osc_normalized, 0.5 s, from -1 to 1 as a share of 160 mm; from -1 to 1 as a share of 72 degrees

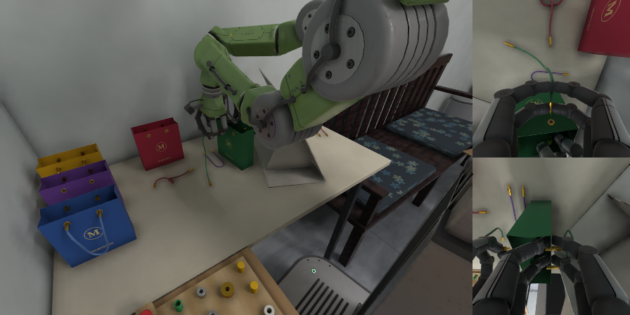R 529 -4 141, -31 1 -95, -4 -100 0, 0, tips 18 -6 146, 18 6 146, -18 5 146, -18 -7 146. L 533 101 125, 17 -1 -98, 98 -3 17, 0, tips 19 8 131, 18 -5 131, -18 -9 130, -18 9 130. Base. Camera -17 477 509, 60 -54 -59, -67 -74 -2

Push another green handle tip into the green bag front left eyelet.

[0.000, 0.000, 0.000, 0.000, 0.000, 0.000, 1.00, 0.000, 0.000, 0.000, 0.000, 0.000, 0.000, 0.000, 0.000, 0.000, 0.000, 0.000, 0.000, 0.010, -0.109, 0.000, 0.000, 0.001, -0.019, 1.00, -0.001, -0.020, -0.025, 0.000, 0.023, -0.041, 0.000, 0.025, -0.038, 0.000, -0.025, -0.035, 0.000, 0.000, 0.000]
